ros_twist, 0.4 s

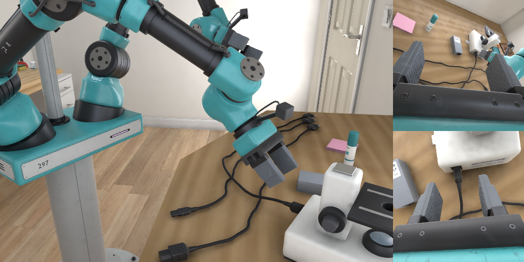R 798 -5 106, 71 1 -70, 1 -100 0, 56. L 536 324 281, 97 -12 -23, 0 -88 47, 94. Camera 1021 -579 441, -56 74 -38, 80 60 0

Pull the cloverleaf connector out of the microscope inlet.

right_twist: {linear: {x: 0.015, y: 0.005, z: -0.044}, angular: {x: 0.00, y: 0.00, z: 0.01}}
right_gripper: {position: 0.056}
left_twist: {linear: {x: 0.000, y: 0.000, z: 0.000}, angular: {x: 0.00, y: 0.00, z: 0.00}}
left_gripper: {position: 0.094}
